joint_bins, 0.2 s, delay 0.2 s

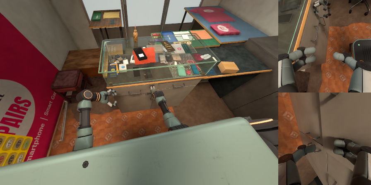R joints 7 -2 69 -6 -37 6, 584 -233 38, 63 -4 -78, 78 -4 63, 40, tips 0 -29 129, 12 28 131, -12 28 131. L joints 4 2 100 40 -87 0, 490 101 195, 23 -62 -75, -96 -2 -27, 40, tips 0 29 129, 12 -28 131, -12 -28 130. Torso joints 772. Base. Camera 120 -13 841, 51 -10 -85, -19 -98 0

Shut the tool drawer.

129 128 127 128 128 128 84 128 128 128 128 128 128 128 128 128 128 128 128 128 128 128 82 128 128 128 128 128 128 128 128 128 128 128 128 128
